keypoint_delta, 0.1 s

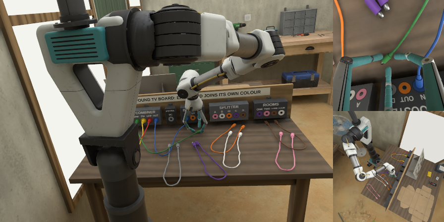R 94 592 1100, 10 97 24, -63 -13 76, 32, tips 0 -23 200, 20 11 200, -19 11 199. Base. Camera 616, -5 40 92, 99 11 0

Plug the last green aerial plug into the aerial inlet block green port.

R498510498495499507504502495t500505500i495498500m504498500 B500500500
